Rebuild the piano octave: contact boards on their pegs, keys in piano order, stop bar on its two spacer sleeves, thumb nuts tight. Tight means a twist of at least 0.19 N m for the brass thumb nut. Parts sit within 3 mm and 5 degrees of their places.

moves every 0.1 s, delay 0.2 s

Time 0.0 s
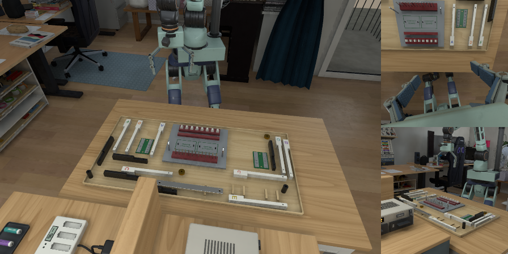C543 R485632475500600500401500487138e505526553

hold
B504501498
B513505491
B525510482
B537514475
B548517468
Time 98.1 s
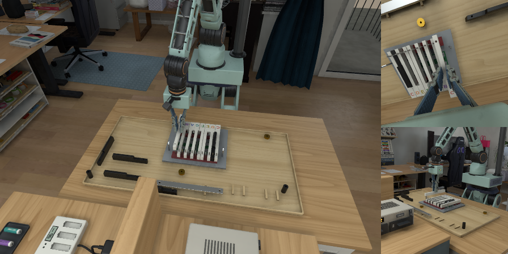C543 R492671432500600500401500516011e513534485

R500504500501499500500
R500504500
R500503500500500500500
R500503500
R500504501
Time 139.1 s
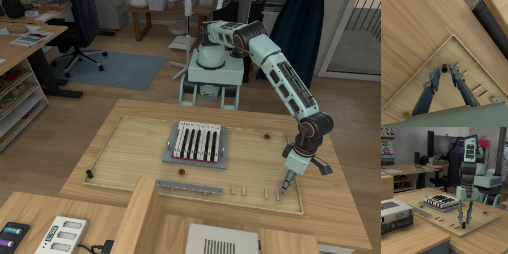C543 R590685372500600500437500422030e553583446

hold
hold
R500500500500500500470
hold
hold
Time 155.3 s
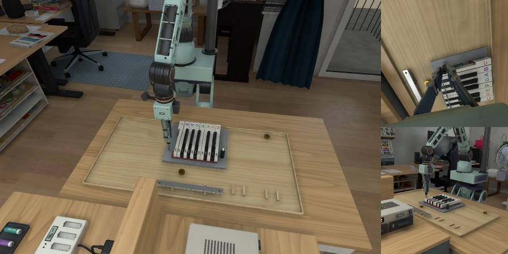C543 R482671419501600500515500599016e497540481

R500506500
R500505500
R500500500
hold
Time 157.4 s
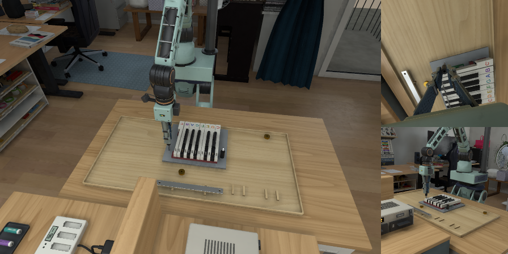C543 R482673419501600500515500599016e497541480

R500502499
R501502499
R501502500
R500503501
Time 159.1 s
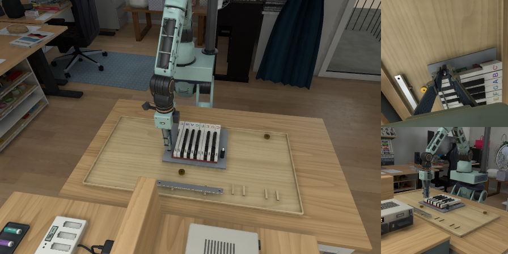C543 R482682419501600500515500599016e496545475

hold
hold
R500501500500500500518
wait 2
R500500500
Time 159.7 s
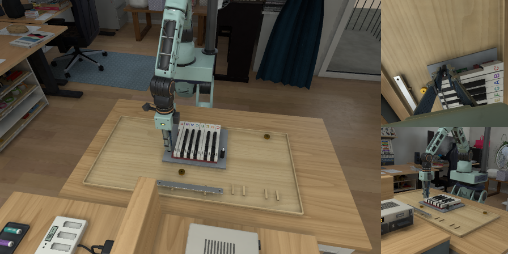C543 R482683419501600500515500599018e496546474

hold
hold
R500497500
R500492500
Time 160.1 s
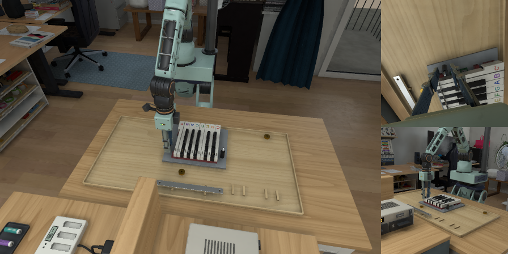C543 R482683419501600500515500599034e496546474

R501482498
R503469494
R510466483
R519473467
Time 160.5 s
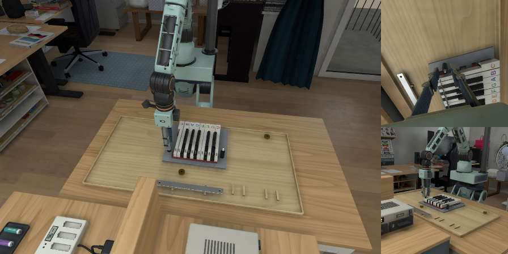C543 R482677418501600500515500599034e497544476

R527485453501500501500
R532494444
R533504442
R533513441499500500500
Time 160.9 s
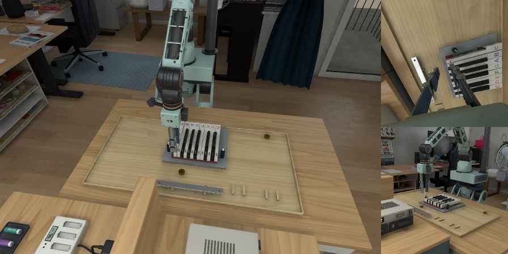C543 R493667399500600501515499599034e503548472

R531524445
R526534455
R517534469
R509525484
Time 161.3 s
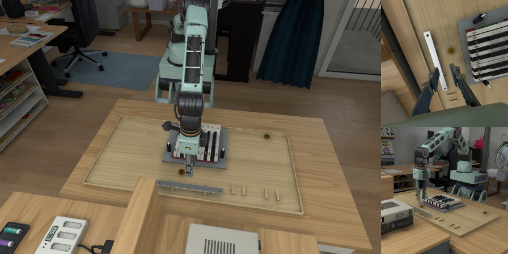C543 R505674379500600501515499599034e507565460

R502513494498500500500
R500505498
hold
hold
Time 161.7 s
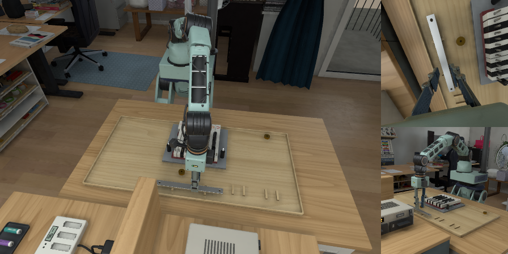C543 R509683373500600501515500599034e509578454

hold
R500503501
R500507501
R500510501
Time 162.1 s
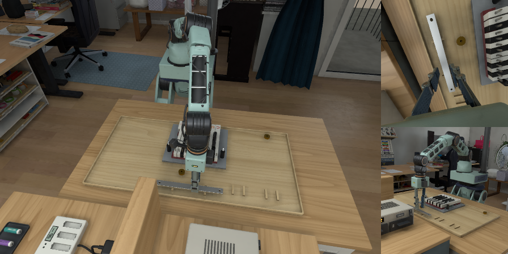C543 R509683373500600500515500599034e509578454

R500511501
R500509501
R500506500
R500503499
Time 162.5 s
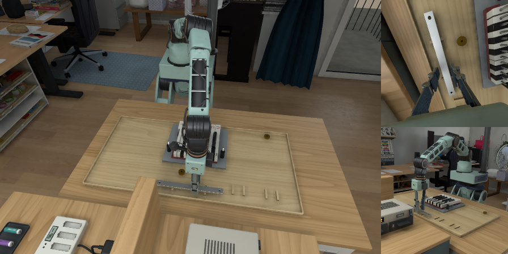C543 R509687373500600500515500599034e509580453

hold
hold
hold
R500500500500500499466
hold
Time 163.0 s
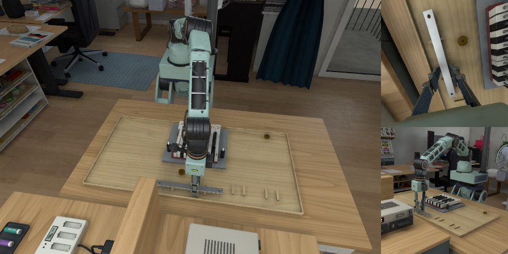C543 R509689373500600500515500599034e509581453

hold
hold
hold
hold
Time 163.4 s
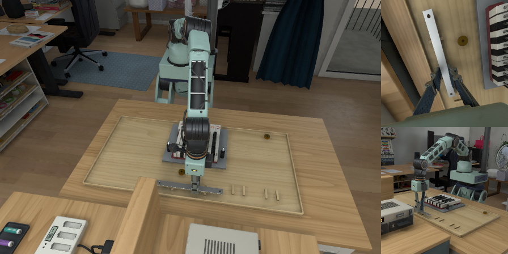C543 R509689373501600500515500599022e509581453

R500497502
R501492505
R503480517
R506468536
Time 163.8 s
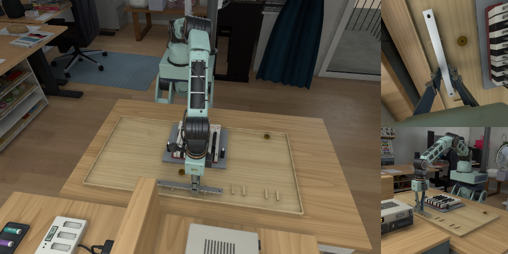C543 R509687374501600500515500599021e509579454

R509462552
R511466563
R511478564
R509491558
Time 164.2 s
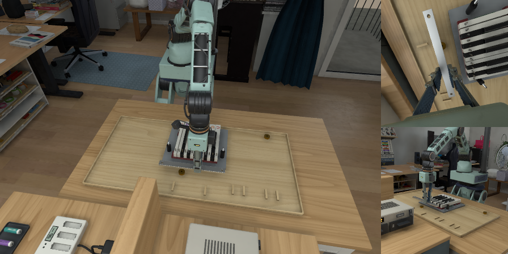C543 R512675391501600498515501599021e511561464

R507500543
R504503523
R502504509
R501502503
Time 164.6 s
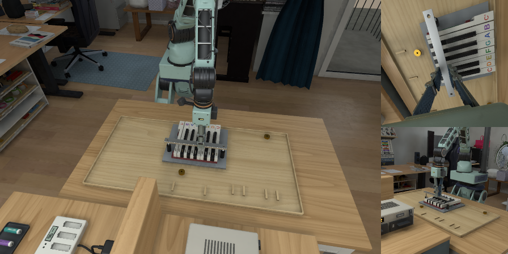C543 R515671413501600499515501599021e513543480

hold
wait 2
R500501500
R500503500499499501500
R500504500
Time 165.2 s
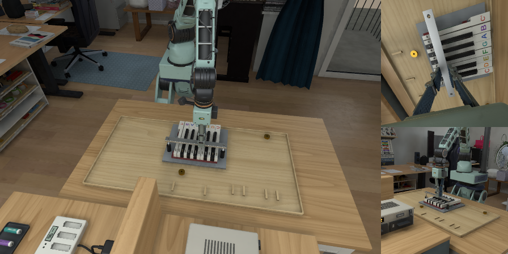C543 R515672414501600500515500599021e513543480

R500503500
R500503500
R500503500
R500504500
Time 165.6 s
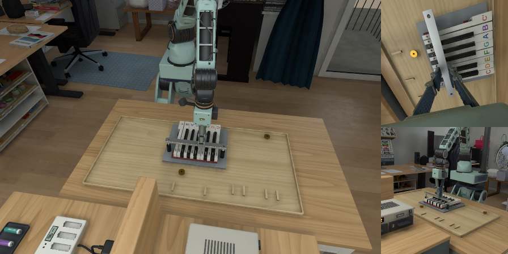C543 R515673414500600499514501599021e514544480

R500505500
R500505500
R500505500
R500504500
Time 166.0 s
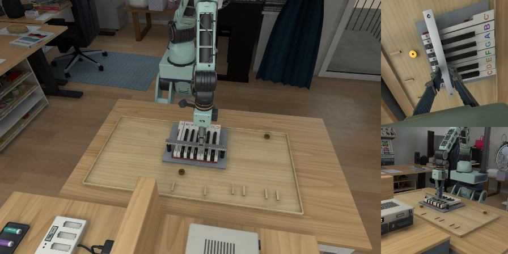C543 R515675414500600499514501599021e514545479

R499503499
hold
R501501500
hold
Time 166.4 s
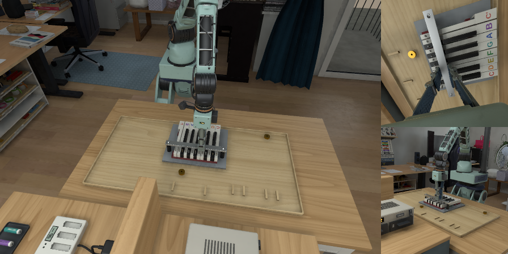C543 R515677414500600499514501599021e514546478

hold
R500500501
R499501501
hold
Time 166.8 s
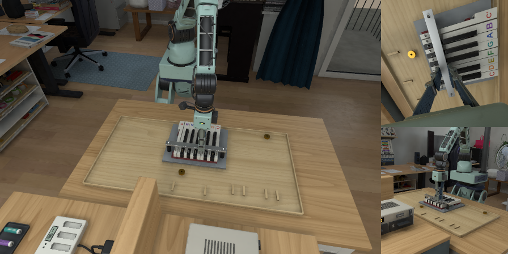C543 R516677414500600499515501599021e514546478

R499500499
R500500499
R501500499
hold
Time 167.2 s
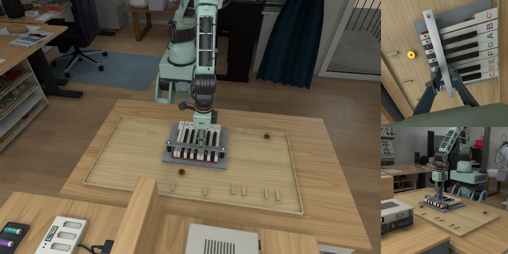C543 R515678414500600499514501599021e514546478

R501500500
R501502500
R500504500
R500504500
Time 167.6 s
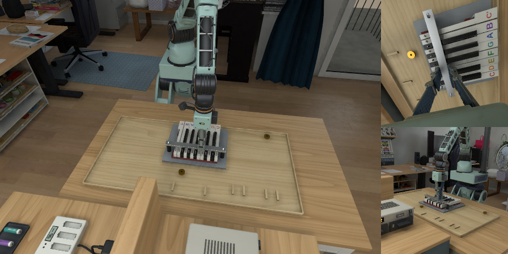C543 R515678414500600499515501599021e515546478

hold
hold
R500501500500500500510
R500501500500500500504
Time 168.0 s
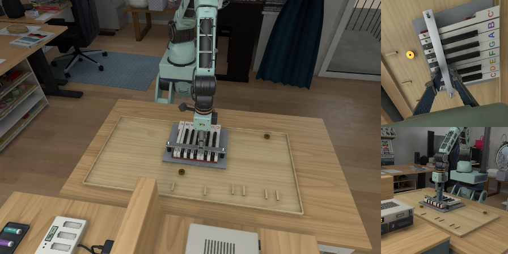C543 R516679414500600499514501599021e515546477

hold
R499499500
R499497500
R499494500
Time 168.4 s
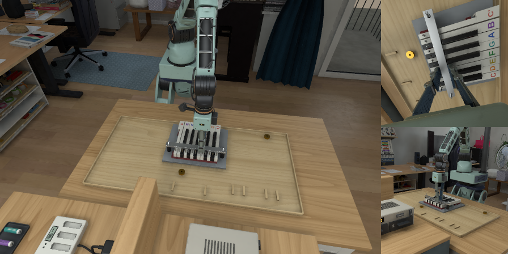C543 R516679414500600499515501599025e514547477

R500490499
R500488500
R500487500
R499492499500497500500
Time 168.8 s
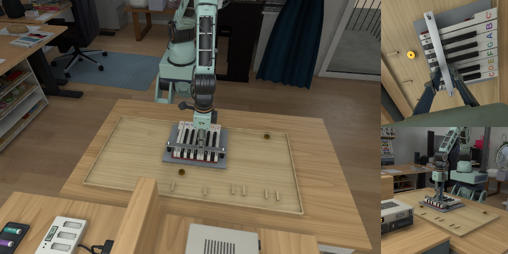C543 R515677414500600499515501599025e514545478

R498497498500492500500
R494500494500479500500
R490500489500465500500
R487500485500455500500
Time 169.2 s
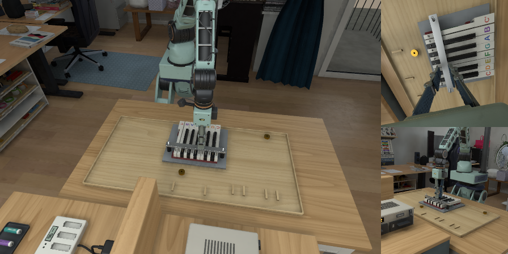C543 R515673414500600499509501600025e513544480

R485500483500449500500
R485500483500447501500
R484500483500445501500
R485501483500446500500
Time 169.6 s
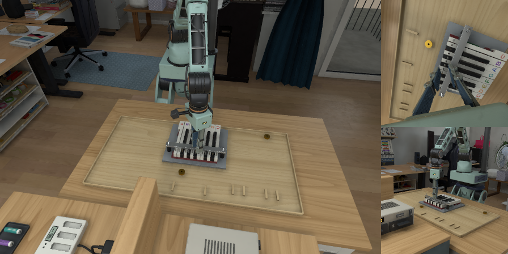C543 R510673408501600499449501586025e505546475

R484500483500447500500
R484502482500446500500
R485504483500446500500
R486513484500450500500
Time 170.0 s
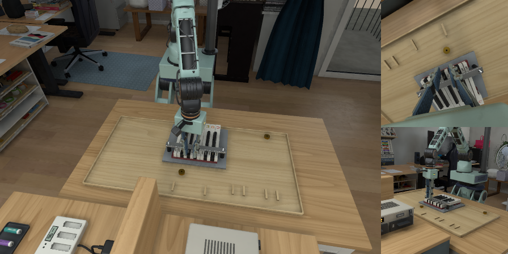C543 R503673400500600499402501521025e495550470

R487523486500455500500
R491524490500468500500
R495517494499482500500
R499508497499492500500
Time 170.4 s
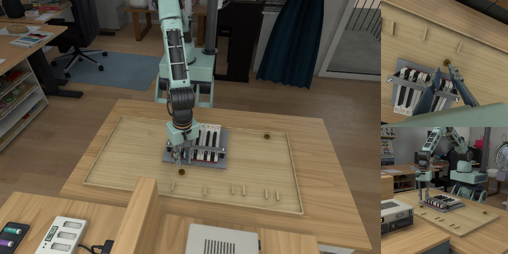C543 R496680393501600500418501443025e483560463

hold
hold
hold
R500500501500500500513
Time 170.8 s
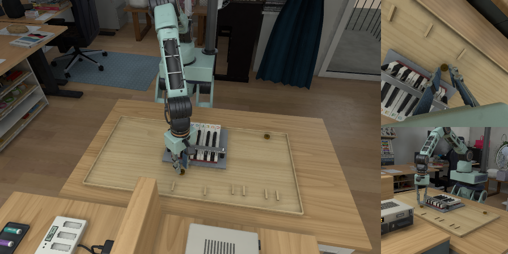C543 R496684391501600500425500434025e483561462

hold
hold
hold
R499502500
R499505500
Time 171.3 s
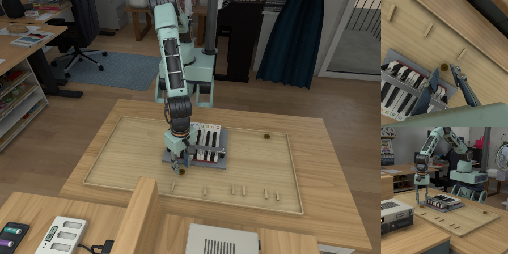C543 R496683392501600500425500434038e483561462

R500508500
R500511500
R500511500
R500508500
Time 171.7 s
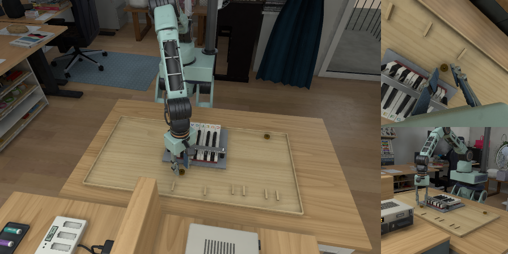C543 R496686392501600500425501434038e483563461

R500505501
R500503500
R500501500
hold
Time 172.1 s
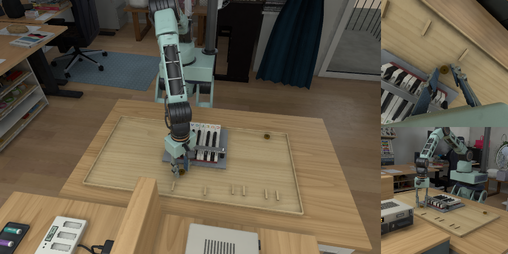C543 R496689392501600500425500434038e483564460

hold
R500500500500500501462
hold
R500500500500500500500
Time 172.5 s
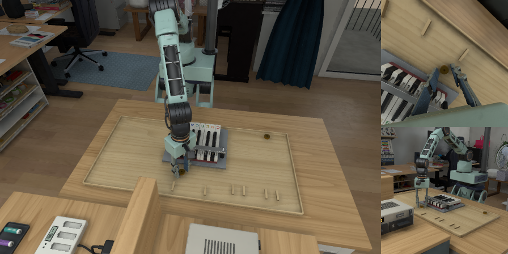C543 R496689392500600500425500434038e483564460

hold
hold
hold
R500498500
